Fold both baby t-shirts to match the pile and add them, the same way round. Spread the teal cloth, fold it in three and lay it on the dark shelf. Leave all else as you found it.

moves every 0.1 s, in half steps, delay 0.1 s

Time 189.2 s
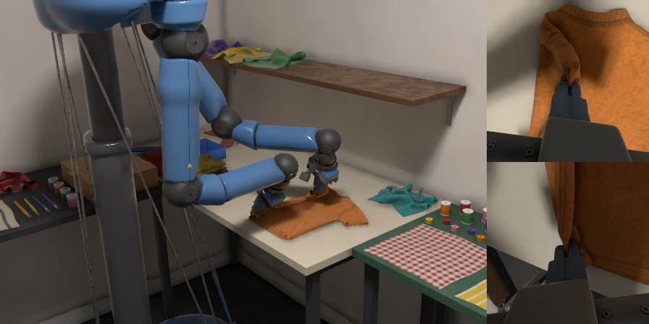C520 R498688645463578551546563437004e452637573 L549684664493587548552544427003e478623665

R502506500512500508500 L507524493508500500500
R500506500509500506500 L503520495508502500500
R500506500505500505500 L500516498506502501500
L500508500
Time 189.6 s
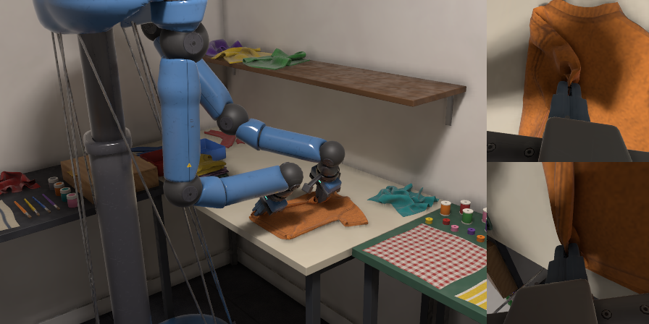C520 R498690645459571557542570442004e453637574 L550689662493584554551550430003e483618661

hold
L500500500
hold
R500500500502500500500
hold
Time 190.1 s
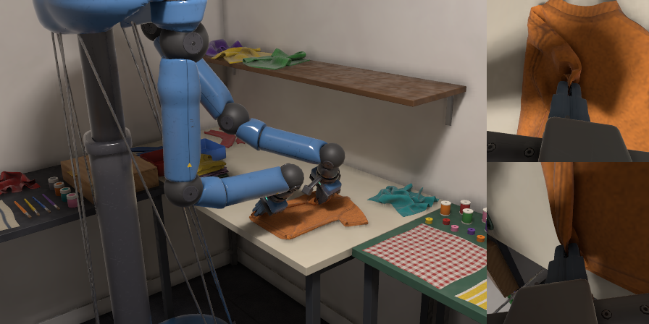C520 R499690645458571557542570443004e453637575 L550690662493584554551550430003e484618660

hold
R495492505498500498500
R490484510495500497500
R489478514495500497500
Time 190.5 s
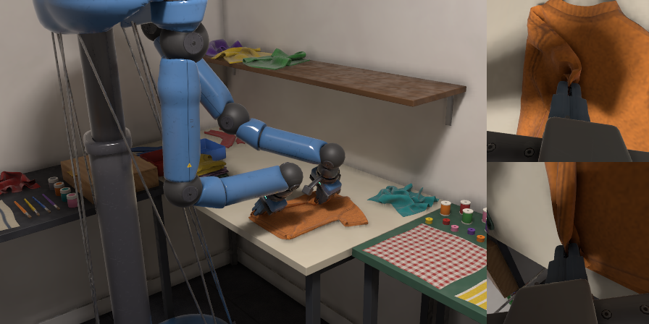C520 R498689646459572556542570442004e453637574 L550690662493584554551550430003e484618660

R487476517495500497500
R489478516
R490482512
R494484509
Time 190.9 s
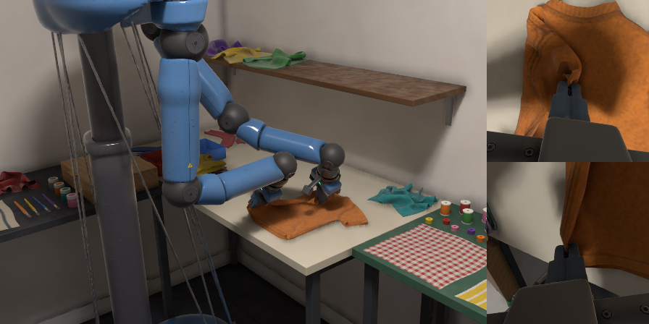C520 R496684649461574554544567440004e452637573 L550689662493584554551550430003e484618660

R495488507
hold
R498498500
hold
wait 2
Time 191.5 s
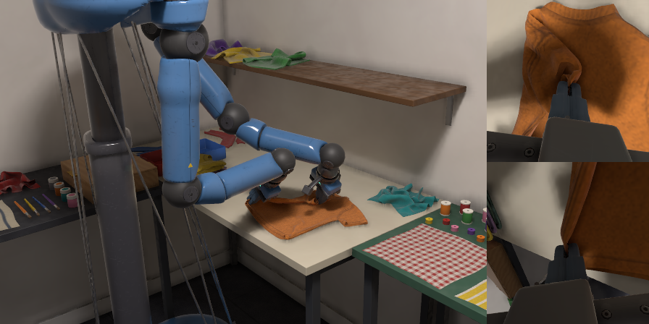C520 R495682651460574554544567440004e452637573 L550690662493584554551550430003e484618660

hold
R498500500
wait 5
R502500498505500503500
R503498495512500510500
R506496491519500515500
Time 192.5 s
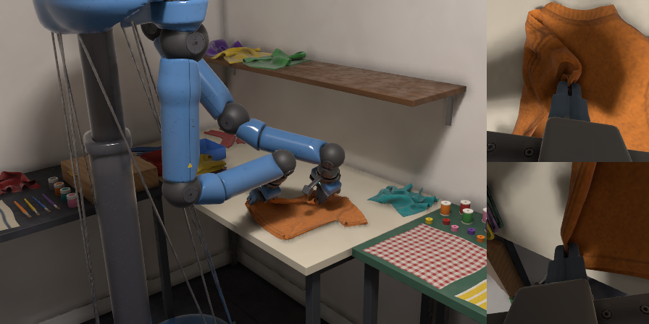C520 R495682650459572556542570442004e452637573 L550690662493584554551550430003e484618660

R510496488523500516500
R511496486521500516500
R511496484519500515500
R513502483514500509500
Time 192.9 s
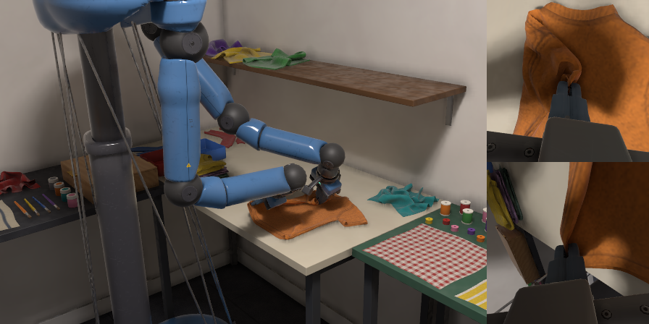C520 R497681647451556567533583455004e453637575 L550689662493584554551550430003e484618660

R513508483509500506500
R511508484505500505500
R509506486503500504500
R505504493
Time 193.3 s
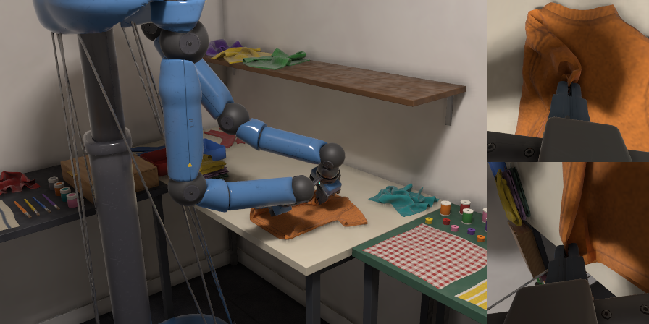C520 R500683644449549571529587460004e455637577 L550690662493584554551550430003e484618660

hold
hold
R503502495
R508502488
R513502481
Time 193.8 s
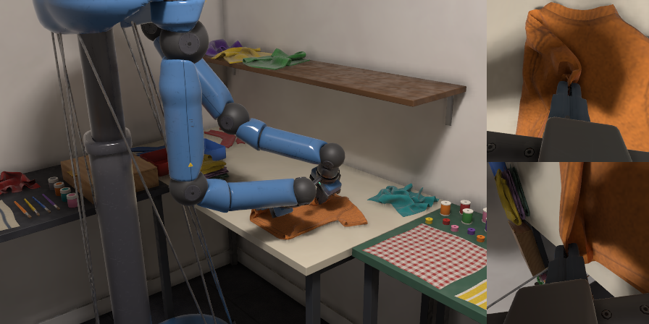C520 R500683643449549571528587461004e456638577 L550690662493584554551550430003e484618660

R516504479
R515506481
R509506486
R503508495498500498500
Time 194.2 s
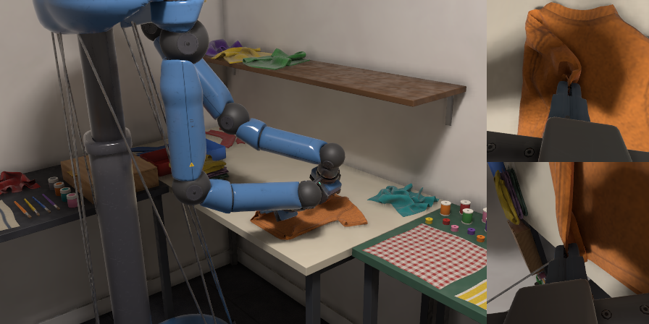C520 R503684639449548571528587461004e458638578 L550690662493584554551550430003e484618660

R498512502495500495500
R497514505490500492500
R495514505488500492500
R495512505491500494500
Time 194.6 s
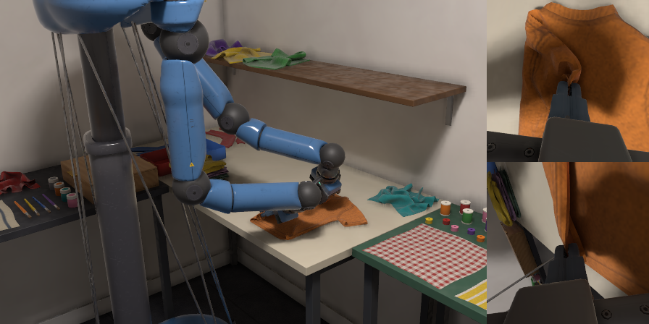C520 R504687638450553569531585457004e458638578 L550690662493584554551550430003e484618660

R497508505493500495500
R498504502
hold
hold
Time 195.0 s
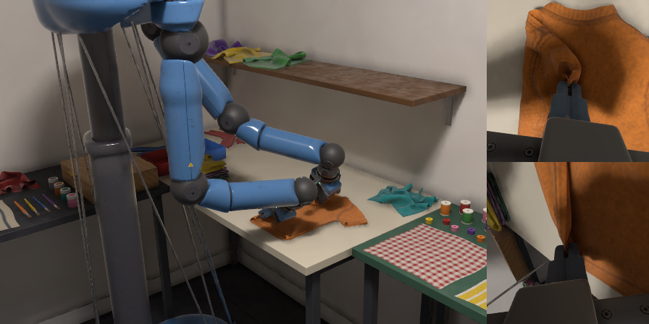C520 R503689639452559565534581452004e456638577 L550690662493584554551550430003e484618660

hold
R500496498495500495529 L500496500498500500531
R500492498490500492500 L500494498496498499500
R498490498486500489500 L500494498493498495500
R499492496481500485500 L502494498489498496500
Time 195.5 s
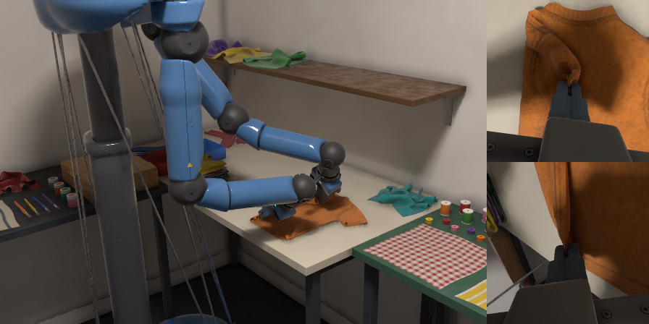C520 R503688639454563563537578449004e455637577 L550689662493585553551548429003e483618661

R501496494477500484500 L505496495487498494500
R502500491476500482500 L507500493484500493500
R506504489474500481500 L509504486480500492500
R508506486474500481500 L513504483478498492500
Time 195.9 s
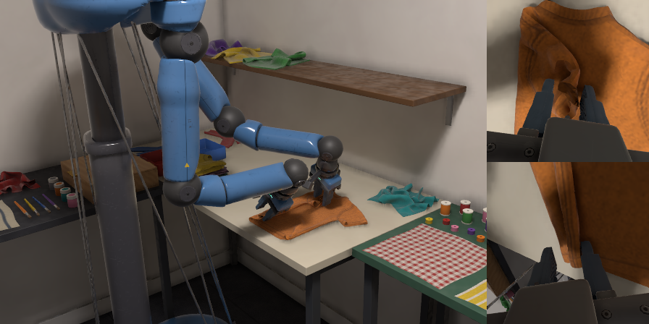C520 R503687637463577551546563437033e452637575 L551688661496590544554539425034e480621664

R507506484474500481500 L513506483478496492500
R509506484476500482500 L513504481480498492500
R509504484479500484500 L513504481482500491500
R511504482481500485500 L513502483484500493500
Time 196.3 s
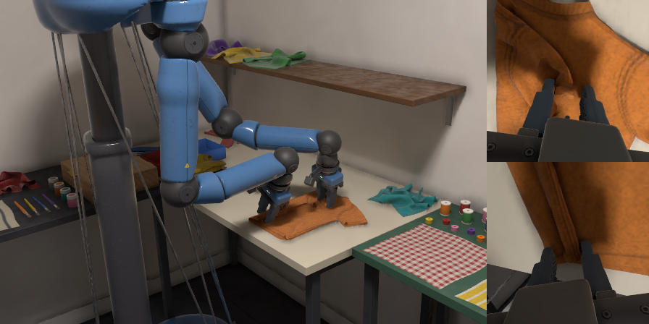C520 R505689634475591534553542427033e451637573 L554689657501596528557522421034e478623666

R512504479483500487500 L513502483486498492500
R512506479484500489500 L513502483486498492500
R512506479484500489500 L511502484487500494500
R514504479486500489500 L513500483489500494500
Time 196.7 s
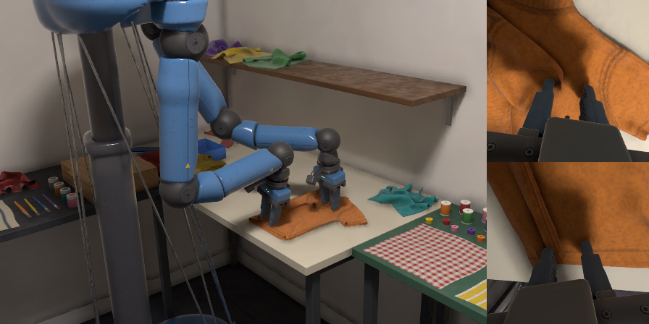C520 R507690629485597521557526422033e451637572 L557690653507598517559510420034e477624667

R512502479488500492500 L511500486489500494500
R511498482491500494500 L509498486489500494500
R511486486493500495500 L506486491493500495500
R509472486495500495500 L505474493493500495500
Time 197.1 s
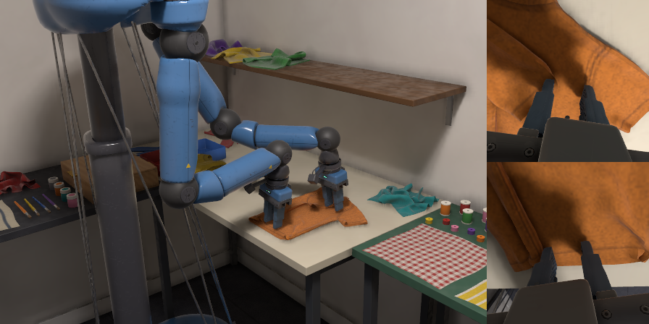C520 R510690625491599512558515420033e451637571 L559690650511599508559500419034e477624668

R508466488 L503468493493500495500
R505468493498500498500 L501470496
R504480497 L502482498
L502494500
